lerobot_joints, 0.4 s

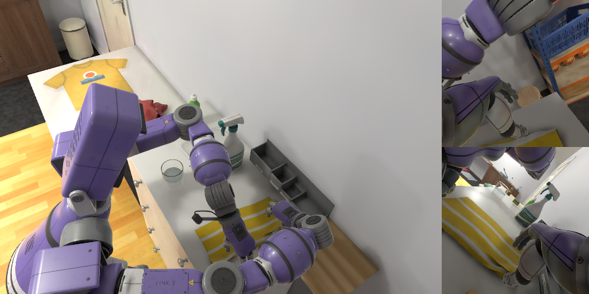R joints 112 16 -85 40 132 -82 -93, 608 -32 1009, 6 22 -97, -35 92 18, 60, tips 15 9 124, 23 84 126, 7 84 126, -10 40 66. L joints 122 18 -94 105 77 -53 33, 446 -130 1022, -2 -3 -100, -48 88 -1, 60, tips 15 -9 124, 24 -84 126, 6 -84 125, -10 -40 66. Torso joints 434. Base. Camera 295 -513 1955, 15 66 -74, 98 -20 2
{"right_j1.pos": 112.5, "right_j2.pos": 16.5, "right_j3.pos": -85.0, "right_j4.pos": 40.1, "right_j5.pos": 132.3, "right_j6.pos": -82.1, "right_j7.pos": -92.9, "right_grip.pos": 62, "right_thumb_x.pos": 14.9, "right_thumb_y.pos": 9.3, "right_thumb_z.pos": 124.3, "right_index_x.pos": 23.4, "right_index_y.pos": 83.6, "right_index_z.pos": 125.6, "right_middle_x.pos": 6.8, "right_middle_y.pos": 84.1, "right_middle_z.pos": 125.6, "right_ring_x.pos": -10.2, "right_ring_y.pos": 40.1, "right_ring_z.pos": 66.0, "left_j1.pos": 121.8, "left_j2.pos": 17.8, "left_j3.pos": -93.6, "left_j4.pos": 105.2, "left_j5.pos": 77.0, "left_j6.pos": -52.8, "left_j7.pos": 33.0, "left_grip.pos": 62, "left_thumb_x.pos": 15.1, "left_thumb_y.pos": -9.4, "left_thumb_z.pos": 124.4, "left_index_x.pos": 24.2, "left_index_y.pos": -84.4, "left_index_z.pos": 125.7, "left_middle_x.pos": 6.5, "left_middle_y.pos": -84.4, "left_middle_z.pos": 125.1, "left_ring_x.pos": -9.9, "left_ring_y.pos": -40.1, "left_ring_z.pos": 65.6, "t1.pos": 433.8, "forward.pos": 0.0, "left.pos": 0.0, "turn_left.pos": 0.0}

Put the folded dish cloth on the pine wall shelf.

{"right_j1.pos": 114.7, "right_j2.pos": 25.7, "right_j3.pos": -87.2, "right_j4.pos": 59.4, "right_j5.pos": 128.9, "right_j6.pos": -69.5, "right_j7.pos": -70.4, "right_grip.pos": 62, "right_thumb_x.pos": 14.9, "right_thumb_y.pos": 9.3, "right_thumb_z.pos": 124.3, "right_index_x.pos": 23.4, "right_index_y.pos": 83.8, "right_index_z.pos": 125.6, "right_middle_x.pos": 6.7, "right_middle_y.pos": 84.3, "right_middle_z.pos": 125.7, "right_ring_x.pos": -10.2, "right_ring_y.pos": 39.8, "right_ring_z.pos": 65.5, "left_j1.pos": 121.1, "left_j2.pos": 23.6, "left_j3.pos": -93.7, "left_j4.pos": 111.9, "left_j5.pos": 66.9, "left_j6.pos": -57.0, "left_j7.pos": 54.8, "left_grip.pos": 62, "left_thumb_x.pos": 15.2, "left_thumb_y.pos": -9.1, "left_thumb_z.pos": 124.4, "left_index_x.pos": 24.1, "left_index_y.pos": -84.6, "left_index_z.pos": 125.7, "left_middle_x.pos": 6.4, "left_middle_y.pos": -84.7, "left_middle_z.pos": 125.1, "left_ring_x.pos": -9.8, "left_ring_y.pos": -40.8, "left_ring_z.pos": 65.7, "t1.pos": 433.8, "forward.pos": -0.1, "left.pos": 0.0, "turn_left.pos": 0.0}
